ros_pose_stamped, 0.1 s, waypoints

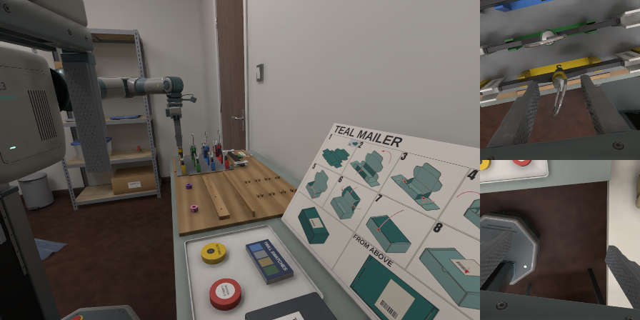R 457 -392 277, 0 0 -100, 0 -100 0, 128. L 379 489 128, 0 0 -100, 17 -98 0, 56. Base. Camera 612 -589 352, 5 96 -29, 100 -6 -3
right_pose: {position: {x: 0.4566, y: -0.3919, z: 0.2770}, orientation: {x: -1.000, y: 0.000, z: 0.001, w: 0.000}}
right_gripper: {position: 0.1280}
left_pose: {position: {x: 0.3789, y: 0.4886, z: 0.1276}, orientation: {x: -0.996, y: -0.087, z: -0.002, w: 0.001}}
left_gripper: {position: 0.0561}
base: {forward: 0.0000, left: 0.0000, turn_left: 0.000}

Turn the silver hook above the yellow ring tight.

right_pose: {position: {x: 0.4564, y: -0.3925, z: 0.2768}, orientation: {x: -1.000, y: 0.000, z: 0.001, w: 0.001}}
left_pose: {position: {x: 0.3791, y: 0.4891, z: 0.1281}, orientation: {x: -0.960, y: -0.280, z: -0.001, w: 0.001}}
base: {forward: 0.0000, left: -0.0001, turn_left: 0.000}
